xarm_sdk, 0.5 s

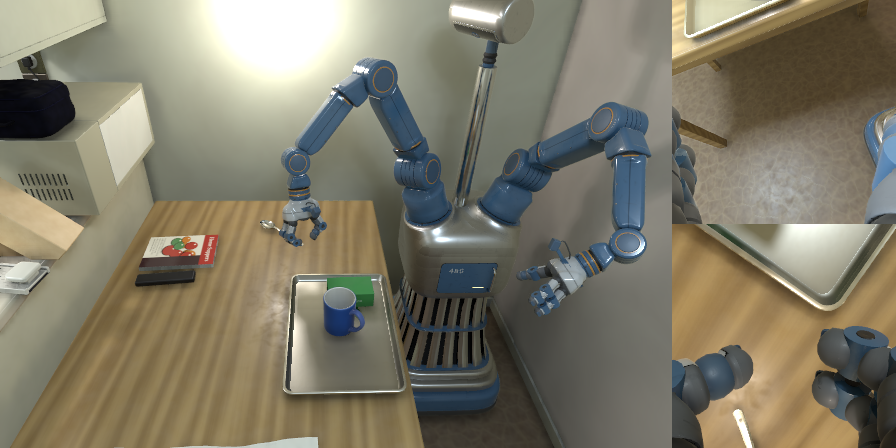R 245 -524 112, 27 10 -96, 50 -86 5, 34, tips 0 -29 108, 15 27 110, -15 28 110. L 494 19 139, -2 -81 -58, -96 18 -22, 115, tips 0 72 116, 15 -71 117, -15 -71 117. Camera 1251 -489 833, -83 4 -56, 4 100 2
right.set_servo_cartesian([245.2, -524.2, 112.0, 177.0, -16.5, 31.2])
right.set_gripper_position(256)
right.move_thumb(0.0, -29.1, 108.1)
right.move_index(15.1, 27.5, 109.7)
right.move_middle(-15.2, 28.5, 109.9)
left.set_servo_cartesian([493.7, 19.1, 138.7, -159.2, -51.6, -117.3])
left.set_gripper_position(850)
left.move_thumb(0.0, 72.0, 115.6)
left.move_index(15.2, -70.7, 117.3)
left.move_middle(-15.2, -70.7, 117.3)

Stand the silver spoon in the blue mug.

right.set_servo_cartesian([148.9, -545.7, 77.5, 178.9, -4.6, 44.7])
right.set_gripper_position(167)
right.move_thumb(0.0, -23.2, 107.9)
right.move_index(15.1, 21.3, 109.6)
right.move_middle(-15.2, 22.3, 109.8)
left.set_servo_cartesian([493.8, 19.0, 138.6, -159.2, -51.6, -117.3])
